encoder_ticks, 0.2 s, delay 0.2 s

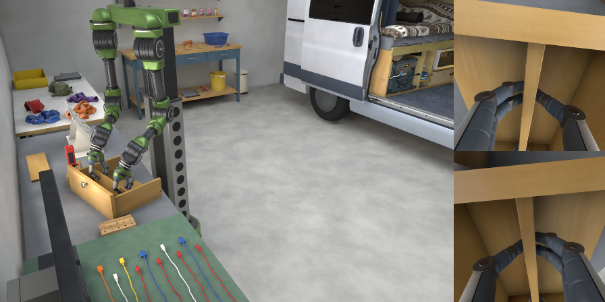R joints -49 -4 90 -29 -53 -119, 383 85 73, 0 17 -98, -100 -4 -1, 8, tips 0 -12 144, 12 13 146, -12 13 146. L joints 29 -19 103 31 -53 145, 375 304 72, 2 -18 -98, 100 4 2, 8, tips 0 12 144, 12 -13 146, -12 -13 146. Torso joints 750. Base. Camera 1098 1798 1045, -63 -64 -43, -71 70 -1
1490,2002,3069,1722,1442,695,8,0,-12,144,12,13,146,-12,13,146,2375,1830,3220,2404,1447,3699,8,0,12,144,12,-13,146,-12,-13,146,750,0,0,2048

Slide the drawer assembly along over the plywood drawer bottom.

1491,2002,3071,1720,1442,695,15,0,-16,144,12,18,146,-12,17,146,2376,1829,3220,2405,1448,3697,14,0,15,145,12,-17,146,-12,-17,146,750,0,0,2048
